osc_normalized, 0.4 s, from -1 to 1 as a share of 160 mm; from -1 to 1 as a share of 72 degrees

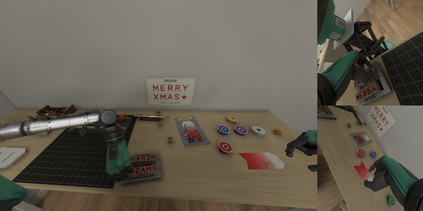R 423 -328 138, 1 0 -100, 70 71 0, 18, tips 15 24 124, 16 70 126, 6 44 74, -10 40 66, -22 39 60. L 274 221 40, 14 -13 -98, 92 39 8, 6, tips 15 -33 124, 16 -63 125, 7 -45 63, -11 -43 56, -22 -41 51. Base. Head 17 29. Camera 139 27 472, 78 26 -57, 29 -95 -3

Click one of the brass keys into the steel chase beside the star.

[0.000, 0.000, 0.000, 0.000, 0.000, 0.000, 0.62, 0.000, 0.000, 0.000, 0.000, 0.000, 0.000, 0.000, 0.000, 0.000, 0.000, 0.000, 0.000, 0.000, 0.000, 0.000, 0.013, -0.013, -0.016, 0.038, 0.099, 0.009, 1.00, 0.000, 0.000, 0.000, 0.000, 0.000, 0.000, 0.000, 0.000, 0.000, 0.000, 0.000, 0.000, 0.000, 0.000, 0.000, 0.000, 0.000, 0.000, 0.000, 0.000]
